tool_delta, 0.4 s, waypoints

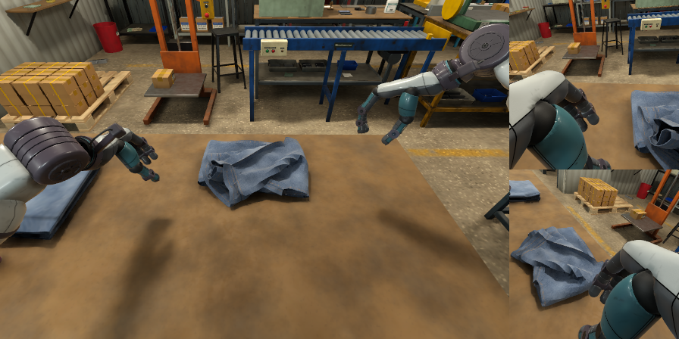R 314 362 533, -22 96 -20, -65 0 76, 45, tips 21 25 153, 30 90 155, 6 90 155. L -269 425 472, 39 89 23, 39 7 -92, 55, tips 21 -20 153, 30 -96 155, 6 -96 155. Base. Head 0 43. Camera 593, 0 68 73, 100 0 0

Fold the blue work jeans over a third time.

R500500500500500500499t500500500i500499500 L622564589518457492501t500500500i500500500m500500500 B500500500
